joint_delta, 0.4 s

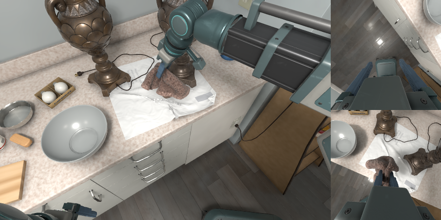R joints 35 54 54 -1 -66 0, 546 -518 274, 32 -24 -92, -58 -82 1, 16. L joints -19 120 120 0 -90 19, 655 -44 254, 0 0 -100, 0 -100 0, 80. Torso joints 914. Camera 471 -76 703, 9 -56 -83, -99 -10 -4

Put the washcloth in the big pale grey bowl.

R429531531507507496494
